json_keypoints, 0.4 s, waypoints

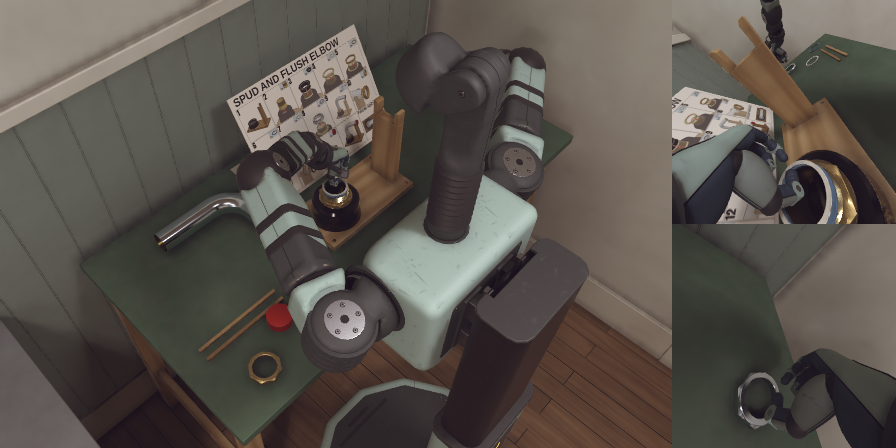R 433 -720 834, -1 0 -100, 56 -83 -1, 6, tips 14 26 91, 15 53 92, 5 36 62, -8 34 55. L 469 -205 889, -13 -4 -99, -33 94 1, 6, tips 15 -25 91, 15 -51 92, 6 -36 58, -8 -35 50. Base. Camera -239 533 2013, 43 -44 -79, -72 -70 0
{"right": {"points": [434.8, -719.8, 954.0, 425.8, -708.9, 834.1, 440.7, -730.7, 833.9], "thumb": [14.1, 25.8, 90.7], "index": [14.7, 53.2, 92.0], "middle": [5.4, 36.4, 62.1], "ring": [-8.1, 33.6, 55.4]}, "left": {"points": [484.9, -200.0, 1008.0, 465.1, -192.1, 889.2, 473.8, -217.0, 889.0], "thumb": [14.5, -25.0, 91.2], "index": [15.0, -51.3, 92.1], "middle": [5.7, -36.4, 58.2], "ring": [-8.1, -35.2, 50.4]}, "base": [0.0, 0.0, 0.000]}

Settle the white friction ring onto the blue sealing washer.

{"right": {"points": [435.1, -720.0, 954.0, 426.0, -708.9, 834.1, 441.0, -730.8, 833.9], "thumb": [14.2, 25.0, 90.8], "index": [15.3, 53.3, 92.0], "middle": [5.4, 36.5, 62.3], "ring": [-8.1, 33.6, 55.5]}, "left": {"points": [484.8, -199.8, 1019.1, 465.0, -191.9, 900.3, 473.7, -216.8, 900.1], "thumb": [14.6, -25.2, 90.9], "index": [14.9, -52.7, 92.2], "middle": [4.7, -36.4, 62.2], "ring": [-8.1, -33.8, 55.7]}, "base": [-0.1, -0.1, 0.000]}
